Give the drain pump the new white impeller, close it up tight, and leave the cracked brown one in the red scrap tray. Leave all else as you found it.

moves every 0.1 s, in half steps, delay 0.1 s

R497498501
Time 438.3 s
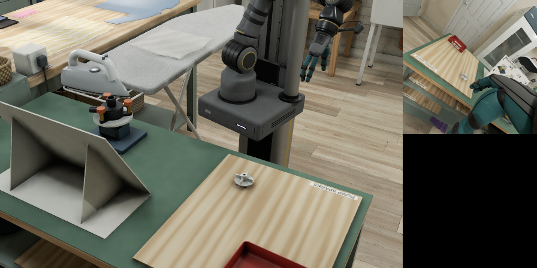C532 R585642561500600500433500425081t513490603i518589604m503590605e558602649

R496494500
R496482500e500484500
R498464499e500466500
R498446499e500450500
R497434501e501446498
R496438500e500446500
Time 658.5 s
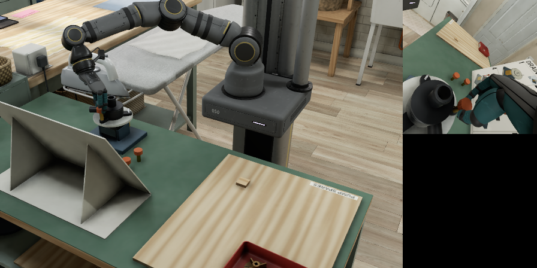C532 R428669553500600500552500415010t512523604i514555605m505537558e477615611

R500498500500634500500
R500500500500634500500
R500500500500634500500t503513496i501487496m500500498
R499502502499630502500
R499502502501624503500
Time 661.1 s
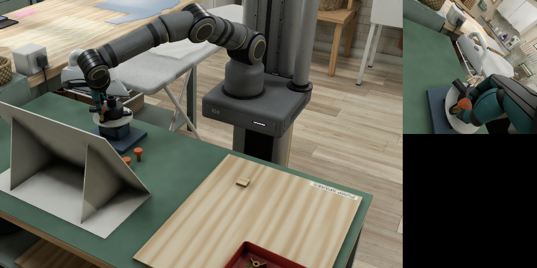C532 R428669554500600500495500600011t513523604i513555605m505537553e498608567

R500498500500496500500t500499500i500499500
R500498500500476500500i500501500
R500498500500452500500t500498500i500501500
R500498500500418500500t500498500i500502500
R500498500500392500500t500497500i500502500
R500500500500374500500t500497500i500503500
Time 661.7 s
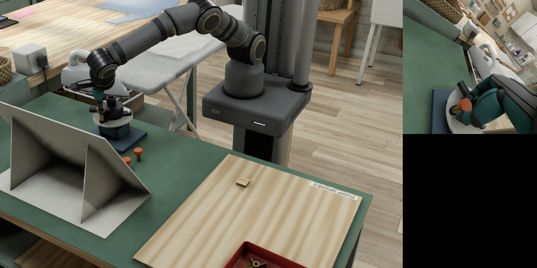C532 R427669554500600500457500590015t513519605i513558606m505537553e506598570

R500500500500368500500t500499500m500499504
R500500500500366500500m500499506
R500500500500366500500m500500507
R502500501498372499500m500500505
R500500500498380499500m500501503
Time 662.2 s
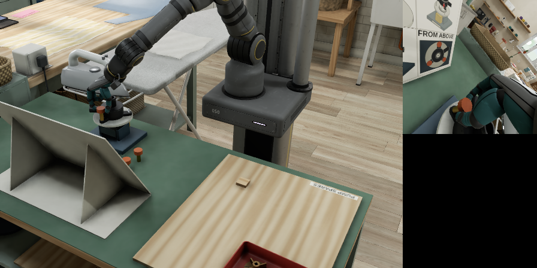C532 R428669554501600500401501514017t513518605i513560606m505536560e514584585

R499498502498390499500m500500502
R497498501499400502500
R495498502499408502500m500500501
R496498500498404499500e434526617
R496498498497394496500
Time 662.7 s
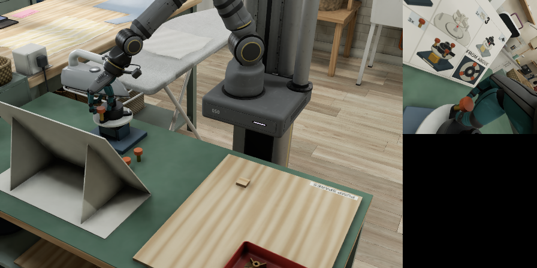C532 R428670554500600502418501443017t514519604i513560606m505536562e506583604

R496496500496382498500t499500500
R494494499494374499500
R496494500494368499500
R496494500495366497500
R496498503497366496500
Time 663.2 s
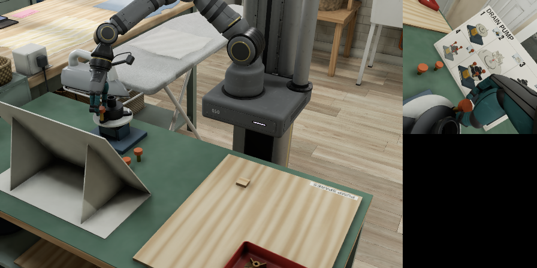C532 R428669553499600501496501400017t513519604i513560606m505536562e488600622

R499500502499366497500
R501502503500376496500
R501502503502396496500
R501502503502428496500
R504500502501460498500
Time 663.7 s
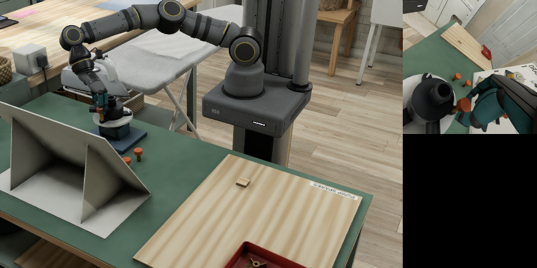C532 R427669553499600500572500430017t513519604i513560606m505536562e476620606

R504500502
hold
hold
hold
Rt500505500i500493500
hold
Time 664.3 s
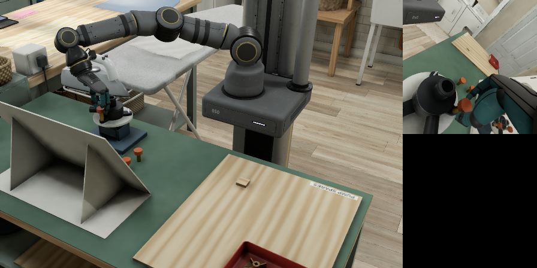C532 R428669553500600500576500435017t513519604i513560606m505536562e475622604

Rt500505500i500493500
Rt500501500
R498500499500502500500t500505499i501493498
R498500499500506500500t501511497i502488496m500500498
R498500499500524500500t501515496i502485495m500500497
R499498502500548500500t501514496
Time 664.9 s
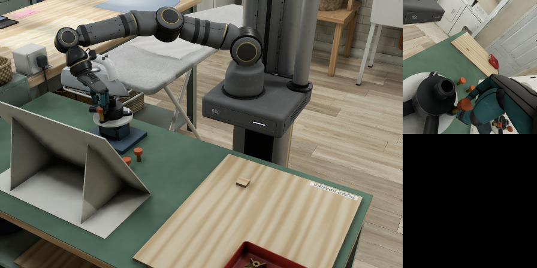C532 R428669553500600500576500434011t513522605i513555606m505536562e475622604

R499498502500582500500m500500497e526440593
R499498502500610500500m500500497
R500498500500628500500
R500498500500634500500
R499500502500636500500m500500497
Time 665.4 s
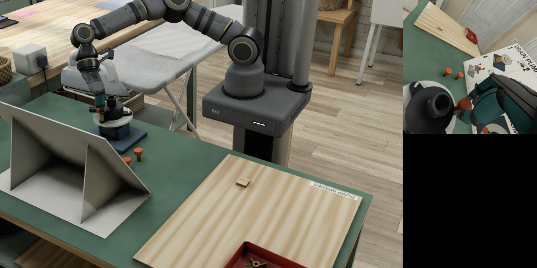C532 R428669553500600501517501402010t513523604i513554606m506537557e485604622

R499500502500634500500
R499502502499630502500
R501502503499624502500
R501500503499616502500m500501498
R501498503499606502500e571458390
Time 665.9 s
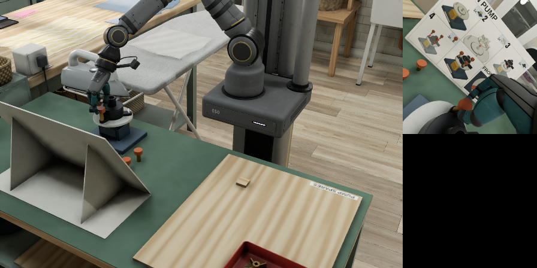C532 R428669553501600501430501428010t512523604i512555606m506537554e503585609

R499498502499598502500
R499498502500600500500
R499498502502608501500
R499498502504618502500
R499498502503628504500
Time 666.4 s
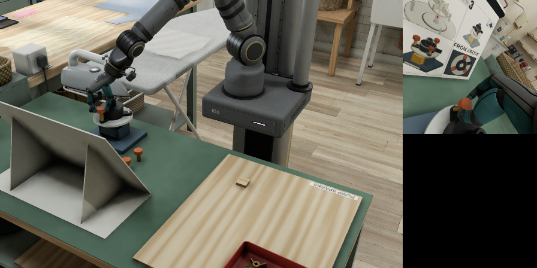C532 R428669554502600499400502496010t513523604i512555606m506538552e512583589

R499498502503632504500e480544422
R500498500503636504500
R500498500504634502500
R500498500502634501500
R503498499502622501500
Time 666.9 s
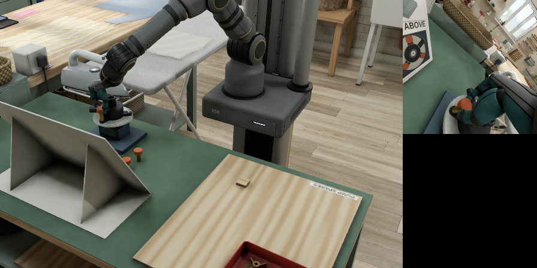C532 R427669554500600500440500580011t513522604i513554606m506538552e505595573

R503498499500600500500
R503498499501568498500
R501498498501536498500
hold
R501498498500504500500
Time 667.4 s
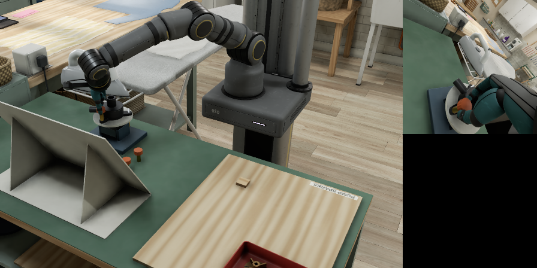C532 R428669554500600501495499600011t512523604i513554606m506538552e497608568

hold
hold
hold
Rt501507498i501493498
R500498500500492500500t500499500i500499500
R500498500500474500500i500501500
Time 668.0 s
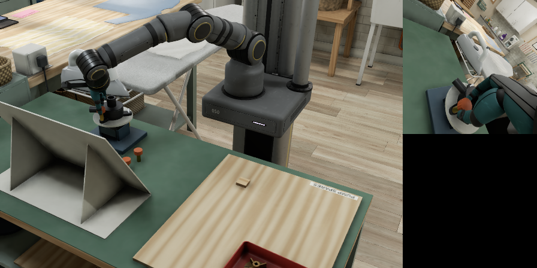C532 R428669554500600501496499600011t512522604i512555606m506538552e497608568

R500498500500450500500t500498500i500501500
R500498500498418499500t500498500i500502500
R500500500498392499500t500497500i500502500e559410544
R500500500500374500500t500497500i500504500
R502498501500368500500t500498500m500500502
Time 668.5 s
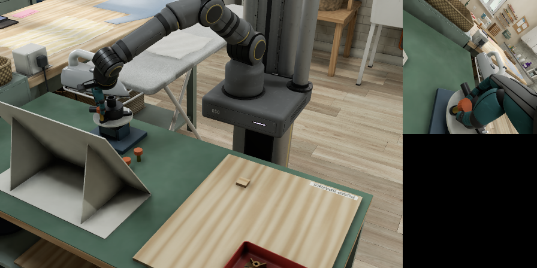C532 R427669554500600500440500580017t512519604i512559606m506538552e506594574

R502498501500366500500m500500505
R500498500500366500500t500501500i500500499m500500506
R500500500498372499500m500500505
R500500500498378499500m500500505
R499500502498388499500m500500502
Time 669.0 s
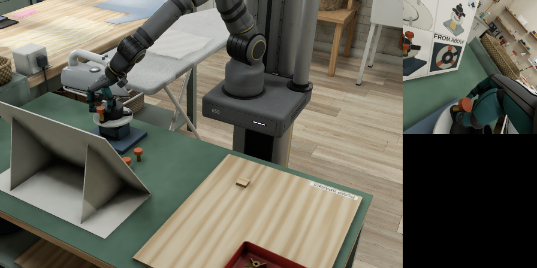C532 R428670553501600501400502497017t512519604i512560605m506537559e513582590

R496498503497396501500m499500502
R495500502497404501500
R496500500498398499500e428536625
R496498498496388498500m500500501
R496496500495376497500t499499500
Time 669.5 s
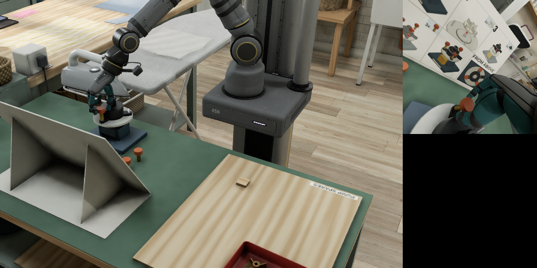C532 R429670553500600503431503428017t514520604i512560605m505537561e502586611

R493494501494370499500
R493494501494366499500
R495496502496366498500
R496500503497366496500
R499502502500366496500m500500501
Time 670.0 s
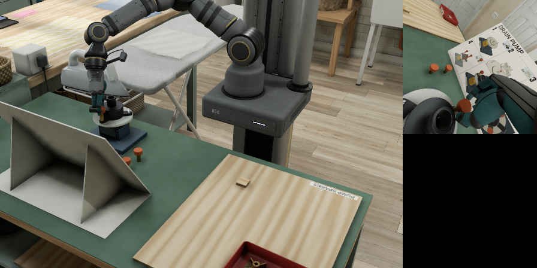C532 R427669553498600501521501402018t512518604i512560605m505537562e483608622

R501502503500382496500
R504502502502404496500
R504502502502438496500
R504500502501468498500
hold
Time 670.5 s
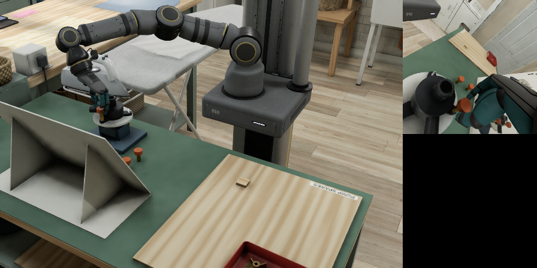C532 R428669553500600500575500434018t512518604i512560605m505537562e475622605

R501500503501498498500
hold
hold
Rt500501500
Rt500504500i500496500
hold
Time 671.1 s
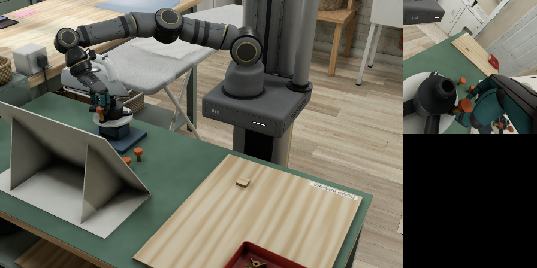C532 R428669554500600500576500435017t512519604i512560605m505537562e475623604

R498498499t500504500i500496500
R498498499500502500500t500501500i500496500
R501500498500506500500t500499500i500498500
R501500498500524500500t500506499i501493499m500500499
R500500500500548500500t501515496i502487496m500500497
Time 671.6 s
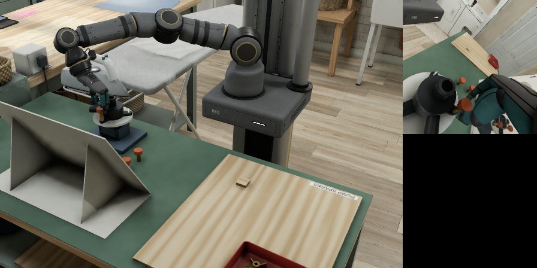C532 R428669553500600500575500434013t513521604i512557605m505537562e475622605

R498498499499582502500t502521493i503482493
R500498500499610502500m500500497e543422608
R500498500500626500500t503520494i503482494m500500497
R500498500500634500500
R500498500500634500500m500500497
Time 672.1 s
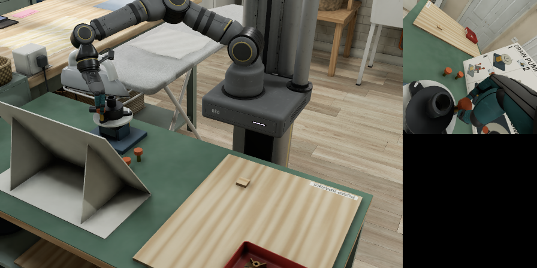C532 R427669553500600501517501401010t512523604i514555605m505537558e484606624

R502500501499634502500
R502502501499630502500
R502502501500626500500t505520493m500500498
R500500500500616500500
R500498500499606502500e575454381
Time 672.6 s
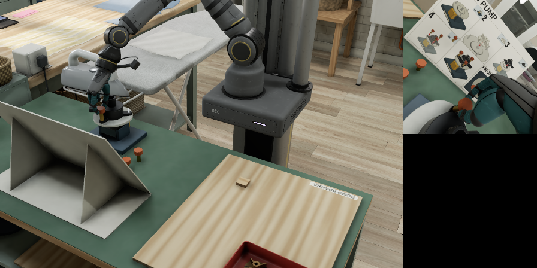C532 R428670554501600501436501423009t510524604i514555605m505537555e499588615

R500498500501600503500i501481493m500501498
R500498500501604503500
R500498500502612501500
R497496501503616504500t504518494
R498496499503614504500
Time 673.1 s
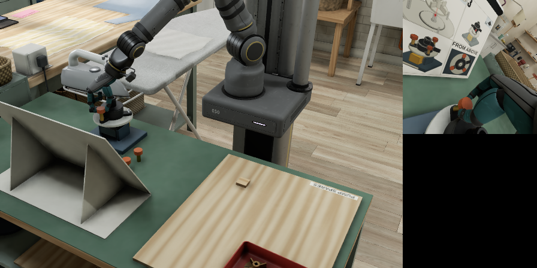C532 R428669554502600499400502491010t513525604i512556605m505538553e512582592

R498496499503608504500
R498498499504602502500
R500498500502594501500
R500498500502588501500
R500498500502582501500
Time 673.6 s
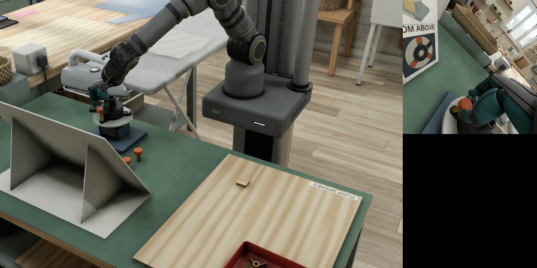C532 R428669554500600500423500564010t511524604i513555605m505538553e509589578

R500498500500580500500t506520493
R502498501500574500500
R502498501500568500500
R502498501501560498500t509520494i503482494
R502498501501552498500
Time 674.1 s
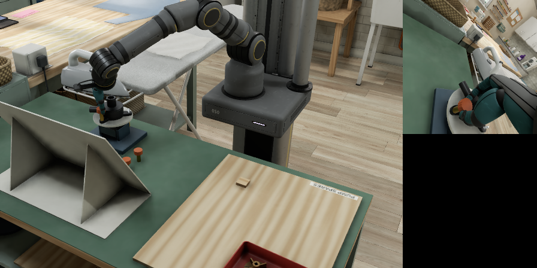C532 R427669554499600500474500597010t509524604i513555605m505538553e500603569

R502498501501538498500
R503498499500522500500t511520493
R498498499
hold
hold
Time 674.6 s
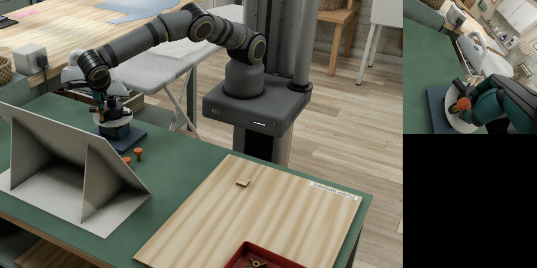C532 R428669554500600501496499600009t509525604i513555605m505538553e497608568

Rt507512496i501488496
Rt502503499i500497499
R496496500t500499500i500501500
Rt500499500i500501500
Rt501498500i501502500
Rt501498500i501502500
Rt502493500i500506500m500499502
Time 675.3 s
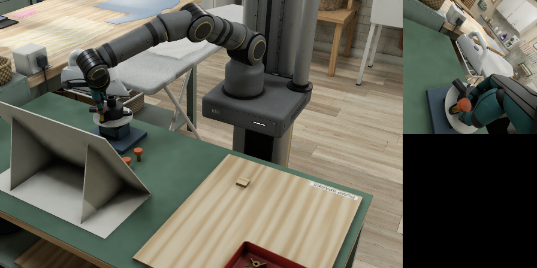C532 R428669554500600500496500600014t509521604i513558605m505538553e497608568

Rt503493500m500500505
Rt503496500m500500505
Ri500501500m500500505
R500496500m500500505
R500482500m500499504
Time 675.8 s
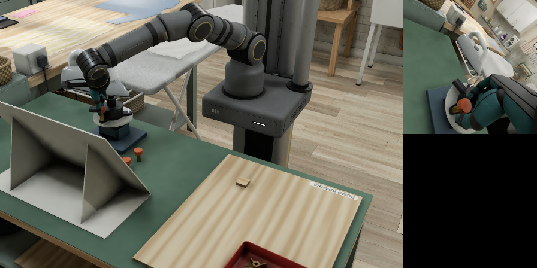C532 R428669554500600500496500600022t512516604i513563605m505537559e497608568

R500468500500498500500
R500460500500490500500
R504456497500478500500m500500501
R510448494500460500500
R519438489500440500500
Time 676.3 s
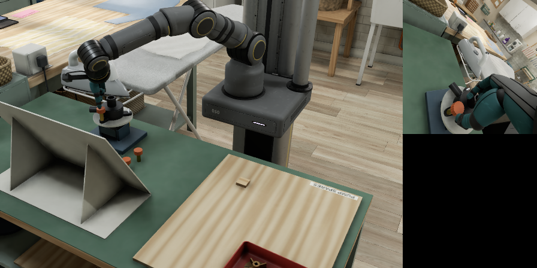C532 R428662553500600500488500599021t512516604i513563605m505536562e498605569

R529436481500418500500e570410543
R540440473500402500500e578406560
R551454464500392500500
R558468459500388500500
R561488456500388500500
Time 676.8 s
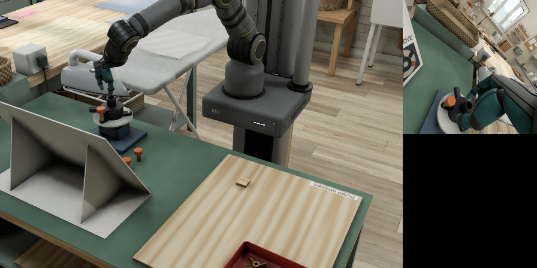C532 R435650548500600500431500572021t512516604i513563605m505537562e513587578

R562504455500388500500
R559524457500388500500
R555538460500386500500
R548552465501386498500
R540558473499390497500
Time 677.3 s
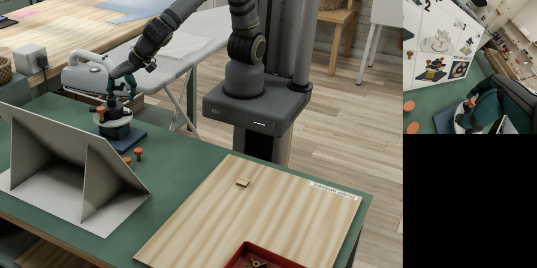C532 R449655538500600501401500488021t512516604i513563605m505537562e526577594

R530560479499400497500
R521558484498412499500
R512556488498418499500e451508519
R509556491498420499500e431514529
R506556492498420499500e411524541
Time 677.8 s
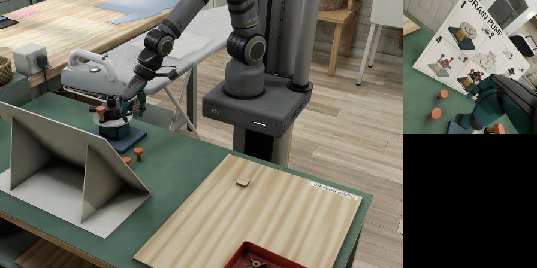C532 R455666535500600502426501433021t512516604i513563605m505537562e524577597

R506560492496412498500e392538552
R505562489497402496500e376556560
R502560492495402496500e375570555
R501554494495408496500
R499548497495426496500
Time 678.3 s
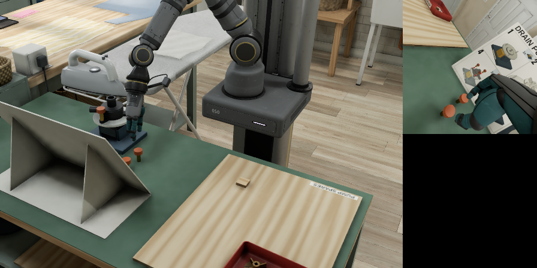C532 R456680533499600501491501400021t512516604i513563605m505537562e498589608

R501542498498446499500
R500530500498468499500
R500516500500484500500
hold
hold
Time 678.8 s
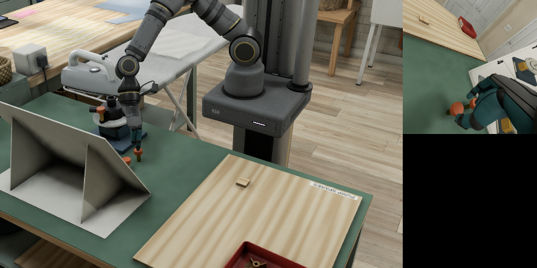C532 R456686533500600500517500401021t512516604i513563605m505537562e490596610

hold
R500510500
R500518500
R500528500
R498530499
R500526500
